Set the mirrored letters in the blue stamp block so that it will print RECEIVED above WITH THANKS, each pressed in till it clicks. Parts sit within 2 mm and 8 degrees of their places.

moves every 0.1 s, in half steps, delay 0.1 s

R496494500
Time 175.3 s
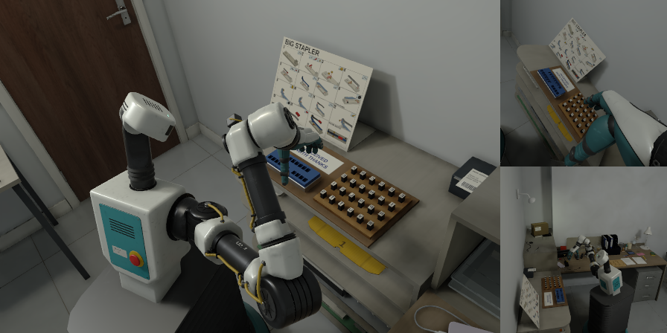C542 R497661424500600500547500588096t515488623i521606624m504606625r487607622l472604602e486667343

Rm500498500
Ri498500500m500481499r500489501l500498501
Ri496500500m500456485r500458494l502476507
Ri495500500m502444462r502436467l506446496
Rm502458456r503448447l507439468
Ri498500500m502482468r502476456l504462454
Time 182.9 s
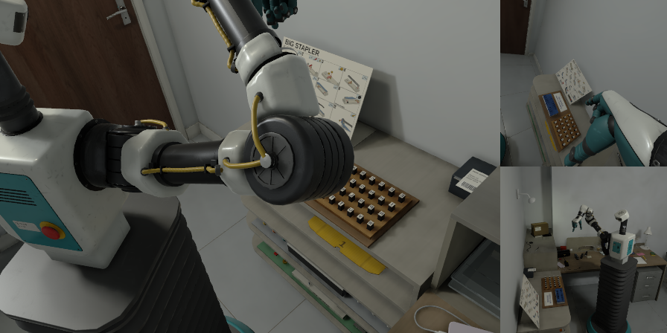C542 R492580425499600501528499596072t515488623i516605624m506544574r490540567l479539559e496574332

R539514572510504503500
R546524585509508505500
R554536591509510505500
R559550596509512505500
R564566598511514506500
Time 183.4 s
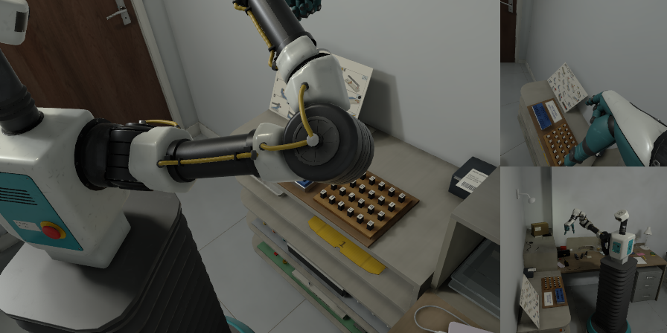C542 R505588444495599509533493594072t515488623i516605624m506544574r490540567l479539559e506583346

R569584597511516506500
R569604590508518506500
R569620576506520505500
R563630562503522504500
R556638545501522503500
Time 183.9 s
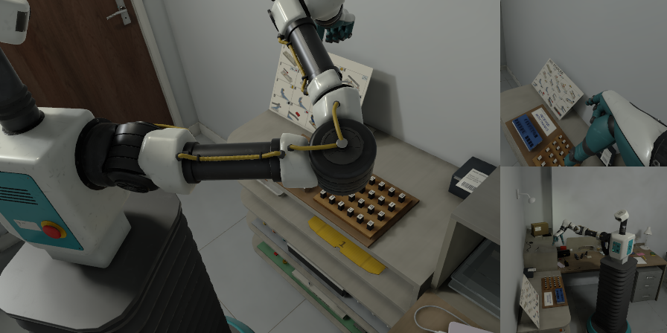C542 R523615465491598517548490587072t515488623i516606624m506544574r490540567l479539559e513603361

R550642530499522502500
R542636515498520499500
R531626500496518498500
R522612491495516497500
R515590488496512498500
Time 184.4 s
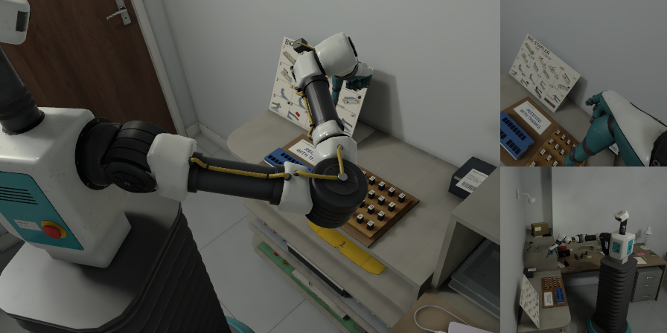C542 R535651469492598516563492578072t515488623i516606624m506544574r490540567l479539559e510627366

R510564489496508498500
R505540491
R499516497498502499500
hold
hold
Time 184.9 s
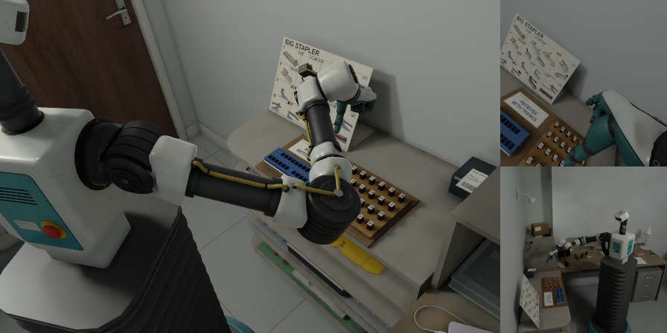C542 R537664467494599514567494574072t515488623i516606624m506544574r490540567l479539559e506635364

R497498501
Rt500502501i500498501
R502510496500502500500t500512501i500489501
R507526490498504499500
R510540485498506499500t500513501i499486501
R512548481498508499500i499487500
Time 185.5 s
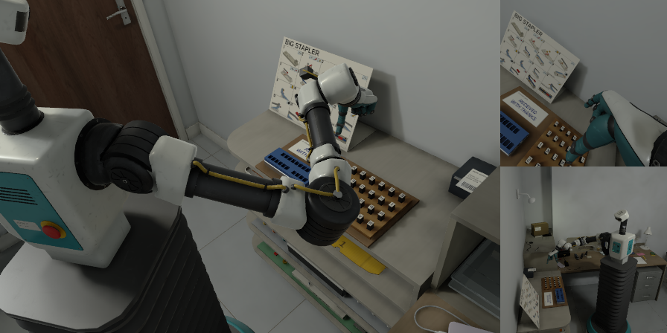C542 R538666466494599514568494573059t515496625i516596625m506544574r490540567l479539559e506636363

R511552479498508499500t500505498i500487500
R510554476498508499500t500509500i500489500
R511552474496508498500t500511500i500488500
R511550474496506498500t500512500i500493500
R508550472496506498500t500510500i500495500
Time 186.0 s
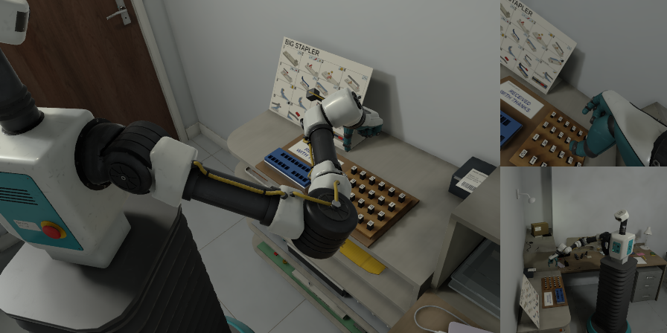C542 R542680460496599512573495569036t515510625i515577626m506544574r490540567l479539559e504638359

R507550470496506498500t500509500i500496500
R507548470496504498500t500503500i501491499r500500499
R508550468496504498500t500500499i500498500
R506548467496504498500t500507499i500493499
R505546464496504498500t500501500i499502500
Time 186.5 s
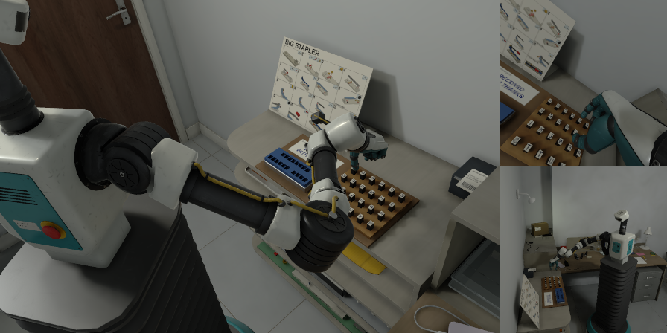C542 R544694452498600509575496565021t515520624i516568625m506543574r490540566l479539559e501641354

R504546462495504497500t500505499i500496499
R501544462495504497500t500499500i500504500
R501542462496502498500
R501544458496502500500t500498501
R500542457494502499500
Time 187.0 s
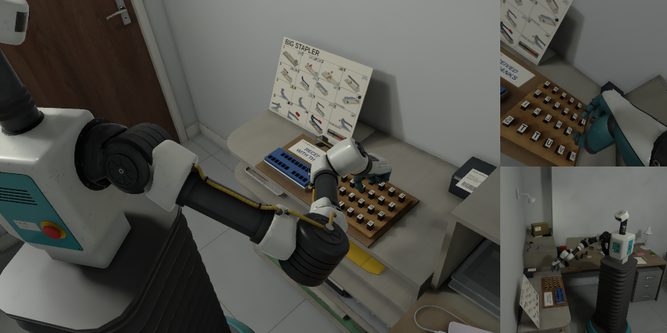C542 R546707442499600505577497563018t515524624i516570625m506543574r490540566l479539559e499643349

R498542456
R499542459495502497500
R498542461
R497542471496500500500
R499542484
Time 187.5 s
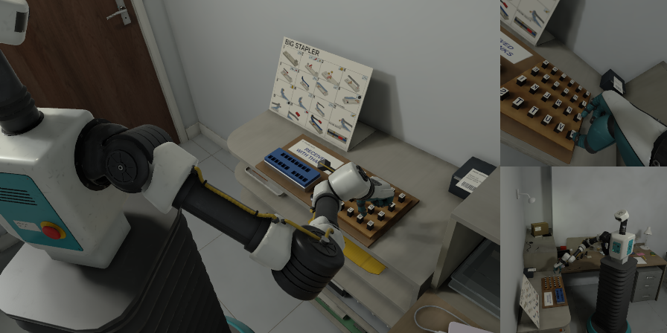C542 R546719431501600501578499562020t515523625i515571625m506543574r490540566l479539559e495645345

R498530495
R497514501
hold
hold
hold
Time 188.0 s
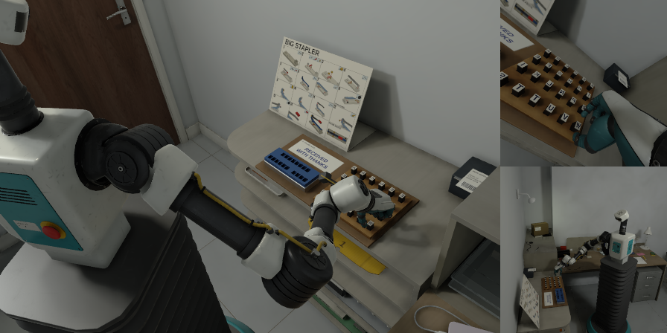C542 R546726429500600500578500562020t515523625i515571625m506543574r490540566l479539559e491651345

hold
hold
R497494501
hold
hold
R497496501
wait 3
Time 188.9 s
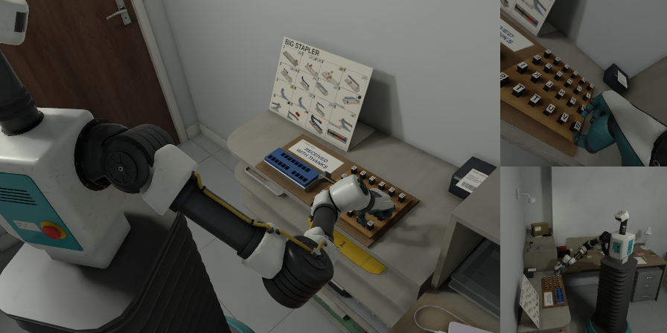C542 R546725429500600500578500562020t515523625i515571625m506544574r490540566l479539559e491651345

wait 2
R499512502t500506500i500497501
R500526500
R497524501t500506500i500496500
R499512502t500505500i500494500
Rt500504500i500494500
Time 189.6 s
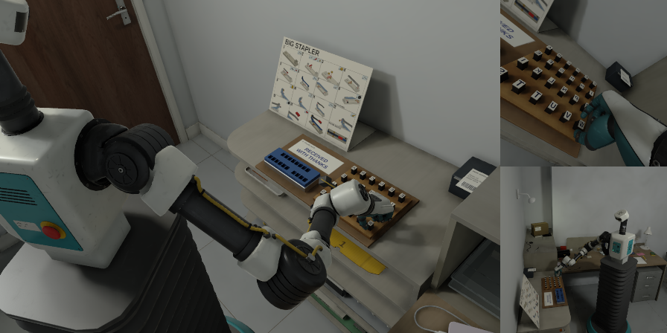C542 R546730429500600500578500562012t515529625i516568626m506543574r490540566l479539559e488655347

Rt500504500i500495500
R497498501t500505500i500493500
Rt499505500i500494500
Rt500501499i500498499
Rt501505498i501494498m500500499r500500499
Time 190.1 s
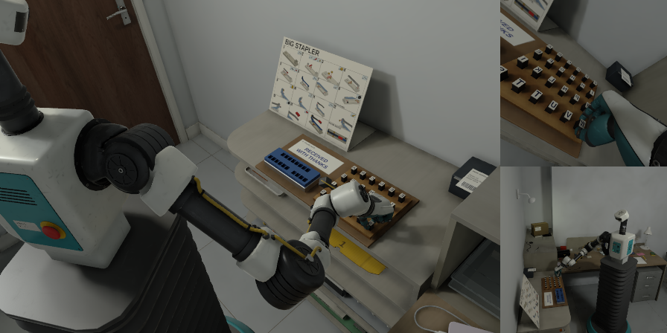C542 R546730429500600500578500562004t515533625i515561627m506543574r490540566l479539559e488656347

R498496499t501508497i501491497m500500497r500500497l500500498
R497482501t501507498i501493498
R500470504t501506498i501494498m500500497r500500497l501500497
R504472518t500505499i501495499m500500497r500500497
R509482534t500504499i500496499m500500497l500501498
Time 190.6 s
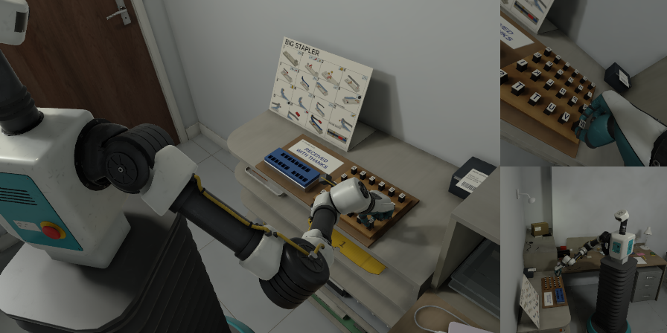C542 R546727429500600500578500562004t515533624i516560626m506544571r490540563l479539557e490653346

R501490550r500501498
R485494560i500496499
R462496568i501497499r500501500
R444496573
R434496580t500504499m500500501r500500501
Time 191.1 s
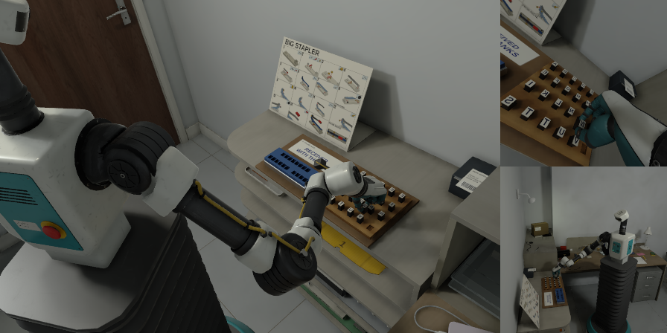C542 R543725444500600500578500562004t515533624i516561626m506544569r490541561l478540555e485662357

R429496585
R427498588495500497500l501500501
R424496591487502495500
R424486587482502495500t501503499
R421478579482502495500
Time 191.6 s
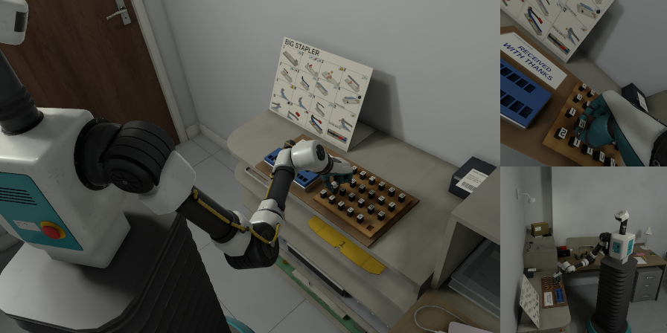C542 R524725466502600494579502562004t515533624i516561626m506544570r490541562l479540556e468677380

R425474562482502495500
R430476549482504495500i500497499
R440486534482504495500
R449498521482502495500
R468504510488500496500
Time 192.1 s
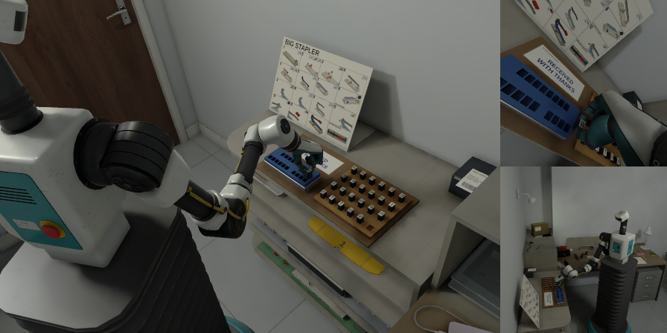C542 R507721480505597478580509559005t515533624i516561626m506544570r490541562l479540556e450678403

R486502502
hold
hold
hold
hold
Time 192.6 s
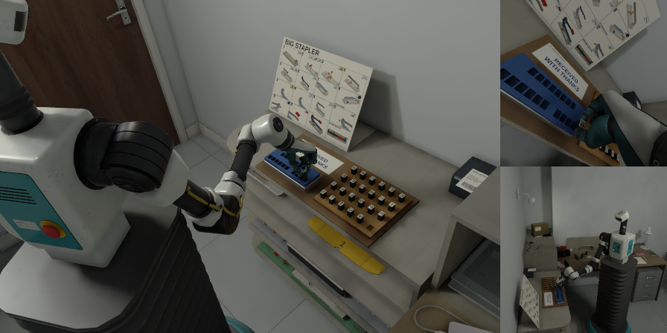C542 R504721480506596474580510559005t515533624i516561626m506544570r490541562l479540556e446678406

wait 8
R498504495502502496500
R497508494503504495500
R496508495
R498504499
R500500504
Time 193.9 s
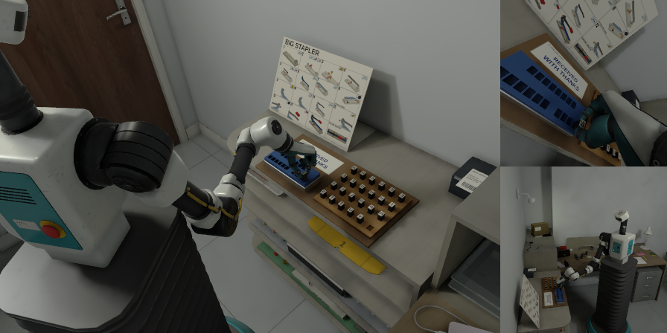C542 R504723480508597475582508557005t515533624i516561626m506544570r490541562l479540556e446679405

R500498509
R498498508503500499500
R498500504506500501500
R499500493515500506500
R503500486525500508500
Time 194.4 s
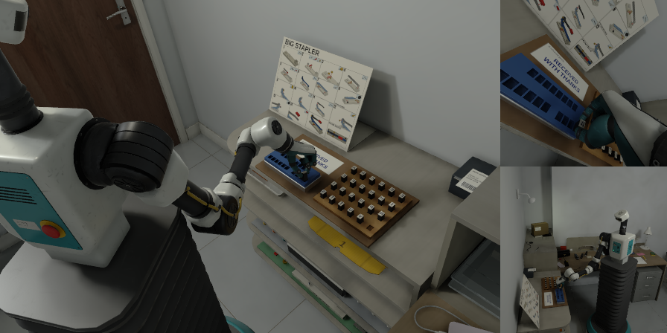C542 R505724481508597476582507557005t515533624i516561626m506544570r490541562l479540556e446678406

R503502481533500510500
R502502483531500509500
R499500488519500507500
R497496496507500504500
R497496501
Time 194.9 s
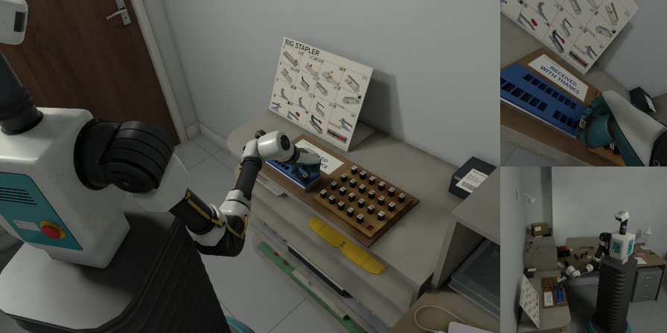C542 R505725478500600499581500558005t515533624i516561626m506544570r490541562l479540556e449682392

hold
Rt501505499i500495499m500500501r500500501
R498500499t501510498i501491497m500500499r500500499
R498504499t502515496i502486495m500500497r500501498l500500498
R496514498i503485495r500500497
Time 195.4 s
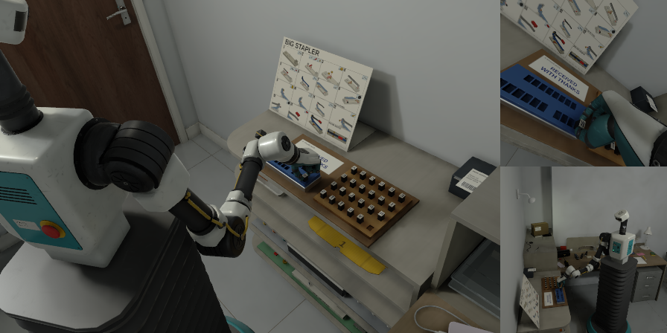C542 R505725479500600500581500558004t515534624i515560626m506544570r490541562l479540556e449682392

R496522498i502486495m500500497r500500497l500500498
R497522496m500500497r500501497l500501498
Rm500500497r500501497l500501498
hold
Ri502487496m500501498r499501498l500501498
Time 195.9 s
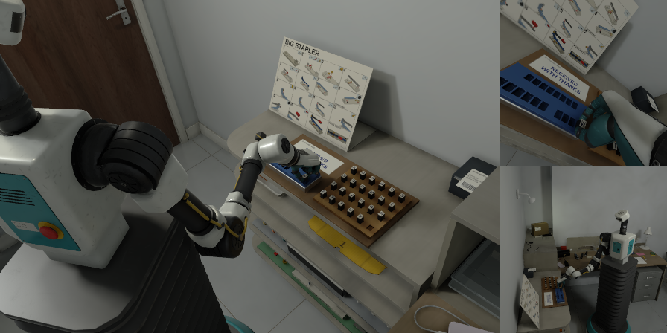C542 R505726479501600501581499558003t516534624i516559625m506544565r490542557l478541552e449682392

R497514496t501511497i501491497
R496502498t500504499i500497499m500500501r500500501l500500501
R498488499t500499500i500501500m500499501
R498470499t500497500i500503500
R506454497t500495500i500504500
R536462487t500491500i500508500m500501503r500498503l500500502
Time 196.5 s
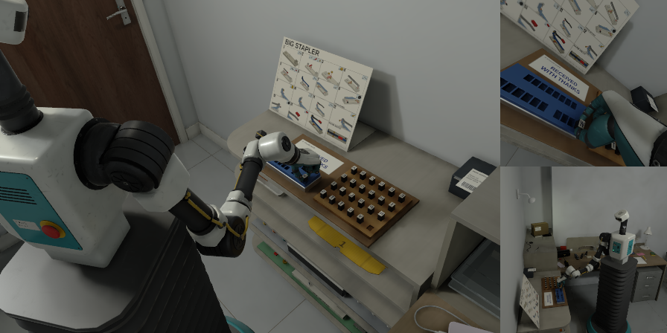C542 R505724479500600500581500558006t515532625i516561625m506544564r490542558l478541553e450682392

R569482475501498498500t500493500m500500504r500499505l500500503
R588502469500496500500t500496500r500499503l501498505
R587512471500496500500m500497505r500500502
R563522479500496500500m500500505r500500502l500500502
R533526488500496500500m500500505l500500502
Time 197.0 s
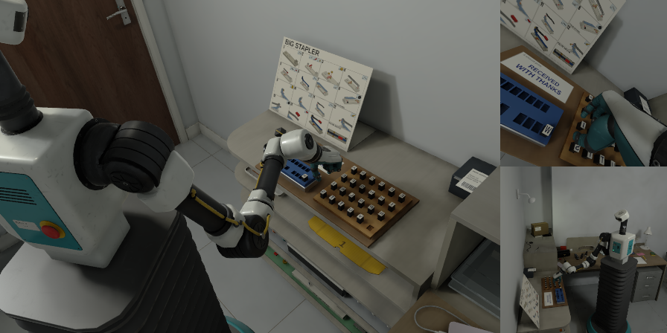C542 R522721473500600500580500560017t515524624i516569625m506544569r490541562l479539557e464678387

R512520495500496500500m500500502r500500502
R501506498501496498500m500500502r500500502
R498498499r500500502
hold
hold
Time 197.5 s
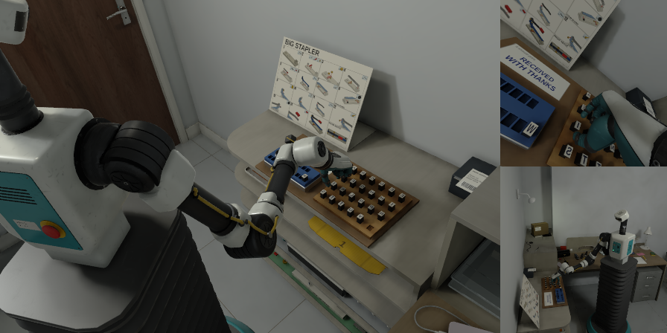C542 R527726471500600500578500563017t515524625i516569625m506543574r490541565l478539559e467677386

hold
R497510501t500505500i500496500
R497524501
R497522501t500505500
R497510501t500505500i500496500
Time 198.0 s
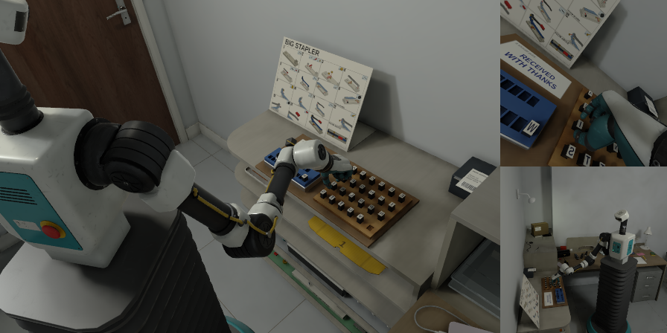C542 R527729471500600500578500562012t515528625i516566625m506543574r490541566l478539559e466677386

R498502499t500504500i500496500
R498500499t500504500i500496500
Rt500505500i500495500
Ri500495500
Rt500502499i500498499
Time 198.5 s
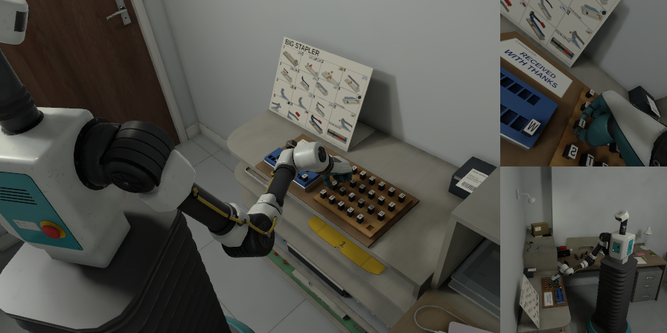C542 R527730471500600500578500562005t515533625i516562626m506543574r490541566l478539559e466677387

Rt500506498i501495498m500500498r500500499l501500499
R498494499t500508497i501493497m500500497r500500497l501500497
R498482499t500506498i501495498
R495468502i500495499m500500497r500500497
R484464514t500504499i500496499m500500497r500500497l500500498
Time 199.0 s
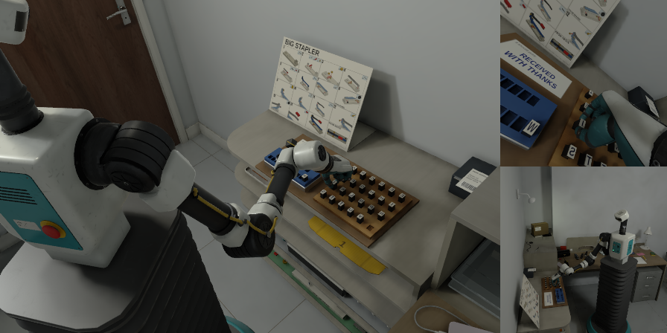C542 R527729471500600500578500562004t515534624i516561625m507544572r490541563l479539557e466677387

R470468527498500499500m500500497
R456470542492500498500i501496499r500501499l500501499
R447470551486502497500t501503499
R438476554482502495500i501497499
R435486547480502494500i500497499m500500501
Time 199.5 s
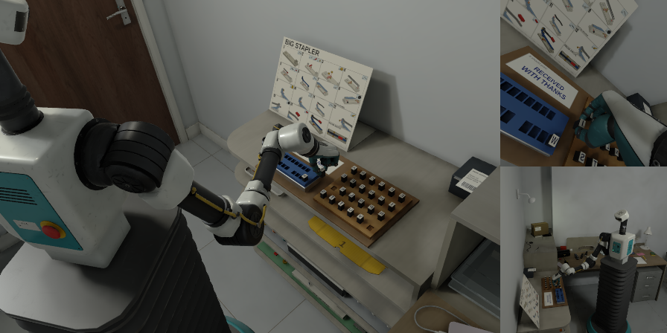C542 R518721480502600494579503562004t515533624i516561625m507544569r490541561l479540555e460678396

R437494535482502495500r499500501
R440500521482502495500l500499501
R452504498482502495500
R462504482483502494500
R480502478
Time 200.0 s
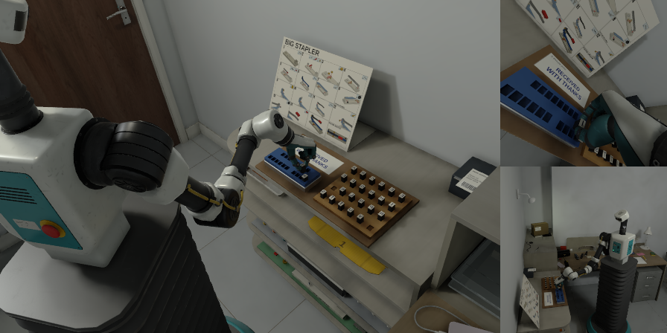C542 R503721486506597477580509559004t516533624i515561625m507544569r490541562l478540556e447676410

R490500488
R498498495
R499498497499502502500
hold
R498496499500500500500
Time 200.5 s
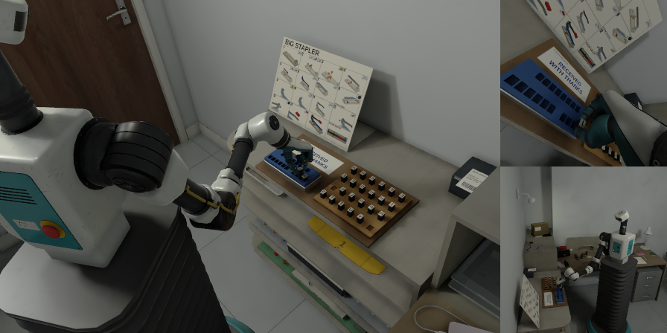C542 R502722483506596474581511558004t516533624i515561625m507544569r490541562l478540556e445677409

R496498498501496498500
R496500495503486499500
R497504494505476498500
R498506495504480500500
R496504498
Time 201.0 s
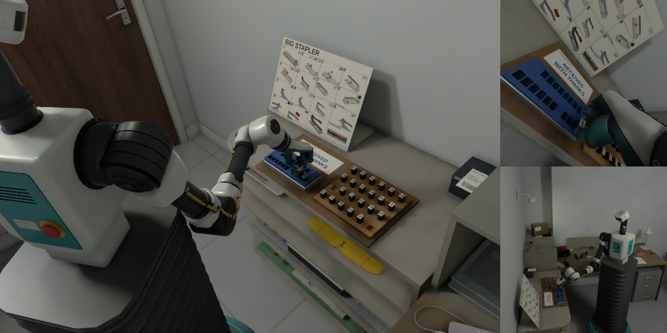C542 R502723483510597477574509567004t516533624i515561625m507544569r490541562l478540556e445679406

R497500505
R499498511
hold
R498498504504500500500
R501500494515500506500
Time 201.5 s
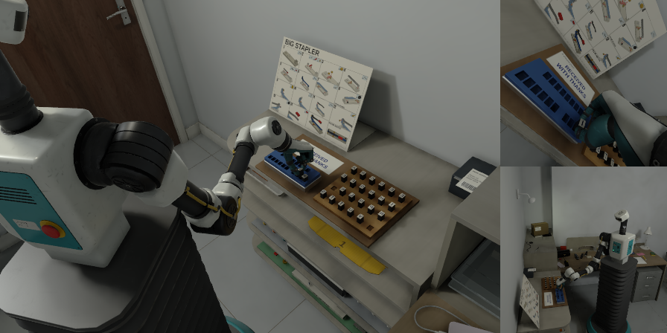C542 R502724484509597478573509568004t516533624i515561625m507544569r490541562l478540556e445678406

R503502486524502510500
R505502482529502513500t499503500
R501502485529500513500
R501500489519500507500
hold
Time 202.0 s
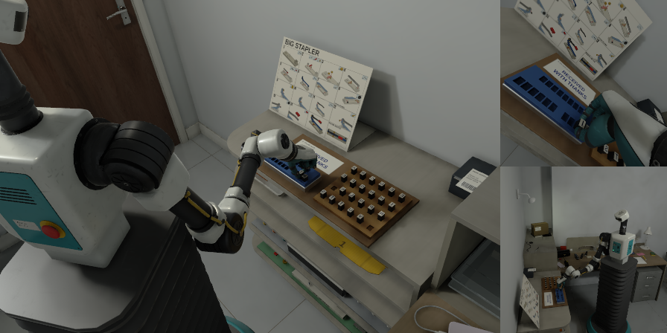C542 R502725482500600499573500569004t515533625i515561625m507544569r490541562l478540556e448681395

hold
R497496501500500500500
R497498501t500505498i501496499m500500501r500500501
R498500499t500510497i501491498m499500500r500500499
R498502499t501514495i502486496m500500497r500501498l500501498
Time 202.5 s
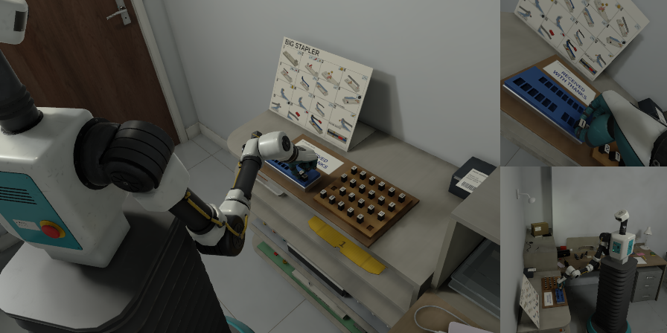C542 R502725482500600500573500569004t515534624i516561625m507544570r490541562l478540556e449682393

R496512498i502486495l501501498
R496522498t501514495m500500497r500501497l501501498
R496518498i502486495m500500497l501501498
Ri502488496m500500497r500501497
Rl500500498
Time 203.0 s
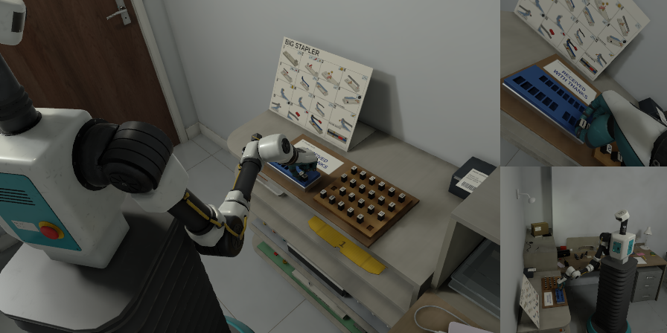C542 R502727482501600501573498569003t515534624i516560625m507544565r490542559l479541553e449682393

Rm500501498r500501498l500500498
hold
R497512496t500509498i501492498
R496500498t500502500i500498500m500499501r500500501l500500501
R498484499t500498500i500501500
R498466499t500496500i500503500
R506454492t500492500i500506500m500500501r500499501l501500501
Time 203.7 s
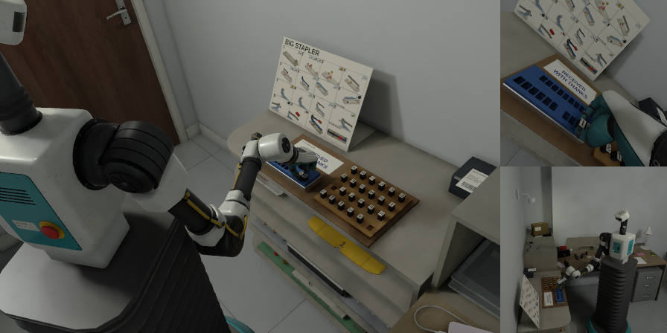C542 R502726482500600500573500569005t515533624i515562626m507544564r490543557l478541552e449682393

R526462466500502500500t500492500i500508500m500498503r500500502l501499504
R547482439500504500500t500494500i500505500m500500507r500497504l500499503
R560498423500504500500r500499503l500500503
R562504424500504500500m500501506l500500503
R564508425500504500500m499501503r500500502l500500502
